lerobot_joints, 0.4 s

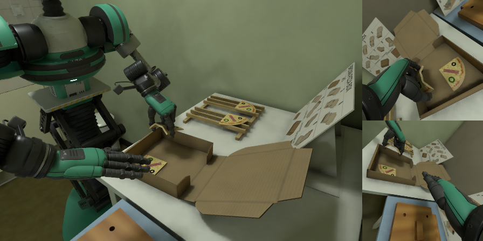R joints 69 45 -53 70 105 -71 -58, 598 -213 954, 5 17 -98, 33 93 18, 28, tips 56 104 74, 26 140 101, 5 153 102, -17 143 101, -40 124 84. L joints 33 24 -41 121 8 -101 52, 466 82 893, -1 1 -100, -99 -13 1, 44, tips 15 -6 124, 16 -87 126, 7 -44 69, -10 -41 61, -21 -40 56. Torso joints 258. Base. Camera 968 -350 1317, -60 62 -50, 74 67 -4
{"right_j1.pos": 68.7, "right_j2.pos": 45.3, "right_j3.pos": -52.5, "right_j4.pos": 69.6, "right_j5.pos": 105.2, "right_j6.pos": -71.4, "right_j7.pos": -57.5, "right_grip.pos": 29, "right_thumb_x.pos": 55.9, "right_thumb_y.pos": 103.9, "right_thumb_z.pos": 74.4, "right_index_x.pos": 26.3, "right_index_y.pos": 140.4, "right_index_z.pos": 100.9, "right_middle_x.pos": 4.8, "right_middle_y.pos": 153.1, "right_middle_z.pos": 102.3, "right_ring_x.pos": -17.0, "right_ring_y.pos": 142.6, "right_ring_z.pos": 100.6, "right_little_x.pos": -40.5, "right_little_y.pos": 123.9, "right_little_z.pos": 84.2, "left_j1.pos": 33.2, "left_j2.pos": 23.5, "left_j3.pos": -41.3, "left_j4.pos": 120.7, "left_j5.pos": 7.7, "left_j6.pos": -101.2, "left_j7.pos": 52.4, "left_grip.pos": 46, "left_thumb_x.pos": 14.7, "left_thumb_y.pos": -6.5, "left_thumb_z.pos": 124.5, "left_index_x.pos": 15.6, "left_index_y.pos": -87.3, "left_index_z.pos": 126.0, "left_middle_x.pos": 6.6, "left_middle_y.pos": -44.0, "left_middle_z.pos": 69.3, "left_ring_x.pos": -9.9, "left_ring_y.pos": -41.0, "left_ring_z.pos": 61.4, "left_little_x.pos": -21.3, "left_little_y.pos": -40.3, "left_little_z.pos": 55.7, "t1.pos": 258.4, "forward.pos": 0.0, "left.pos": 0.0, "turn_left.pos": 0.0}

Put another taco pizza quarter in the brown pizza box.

{"right_j1.pos": 68.7, "right_j2.pos": 45.2, "right_j3.pos": -52.5, "right_j4.pos": 69.5, "right_j5.pos": 105.2, "right_j6.pos": -71.4, "right_j7.pos": -57.6, "right_grip.pos": 29, "right_thumb_x.pos": 55.8, "right_thumb_y.pos": 104.0, "right_thumb_z.pos": 74.3, "right_index_x.pos": 26.6, "right_index_y.pos": 143.3, "right_index_z.pos": 97.0, "right_middle_x.pos": 4.7, "right_middle_y.pos": 153.3, "right_middle_z.pos": 101.8, "right_ring_x.pos": -17.4, "right_ring_y.pos": 145.3, "right_ring_z.pos": 96.6, "right_little_x.pos": -40.8, "right_little_y.pos": 125.2, "right_little_z.pos": 83.2, "left_j1.pos": 28.4, "left_j2.pos": 24.3, "left_j3.pos": -44.5, "left_j4.pos": 115.9, "left_j5.pos": 3.5, "left_j6.pos": -91.9, "left_j7.pos": 55.1, "left_grip.pos": 31, "left_thumb_x.pos": 15.7, "left_thumb_y.pos": -8.9, "left_thumb_z.pos": 124.3, "left_index_x.pos": 14.9, "left_index_y.pos": -86.9, "left_index_z.pos": 125.7, "left_middle_x.pos": 6.6, "left_middle_y.pos": -44.0, "left_middle_z.pos": 66.4, "left_ring_x.pos": -9.8, "left_ring_y.pos": -41.5, "left_ring_z.pos": 58.7, "left_little_x.pos": -21.1, "left_little_y.pos": -40.5, "left_little_z.pos": 53.2, "t1.pos": 258.5, "forward.pos": 0.0, "left.pos": 0.0, "turn_left.pos": 0.0}
